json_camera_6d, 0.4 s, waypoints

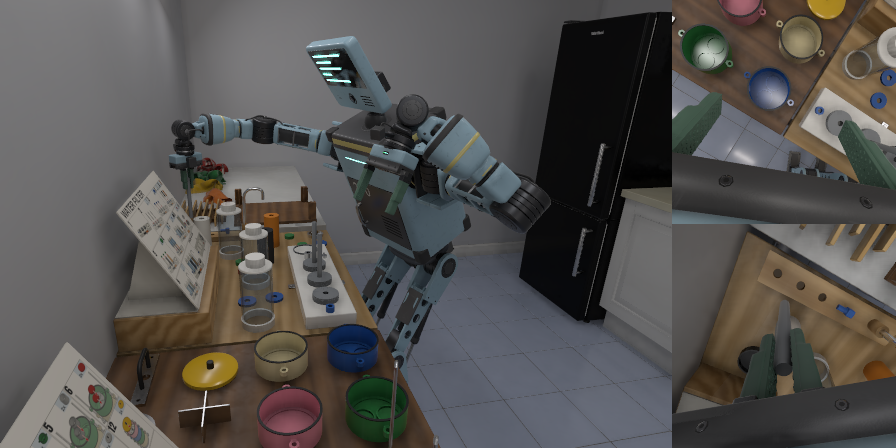R -561 -146 1636, -3 94 34, 62 -25 75, 14. L 86 -50 961, -39 92 9, -53 -30 80, 110. Base. Camera 654, 1 -94 -33
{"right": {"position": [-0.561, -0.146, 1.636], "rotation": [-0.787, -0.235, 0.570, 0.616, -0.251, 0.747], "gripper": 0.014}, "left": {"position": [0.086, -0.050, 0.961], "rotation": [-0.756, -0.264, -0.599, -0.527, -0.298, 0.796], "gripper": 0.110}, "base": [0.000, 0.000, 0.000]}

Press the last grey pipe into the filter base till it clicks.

{"right": {"position": [-0.481, -0.209, 1.568], "rotation": [-0.787, -0.226, 0.574, 0.616, -0.254, 0.746], "gripper": 0.007}, "left": {"position": [0.086, -0.050, 0.961], "rotation": [-0.756, -0.264, -0.599, -0.527, -0.298, 0.796], "gripper": 0.110}, "base": [0.000, 0.000, 0.000]}
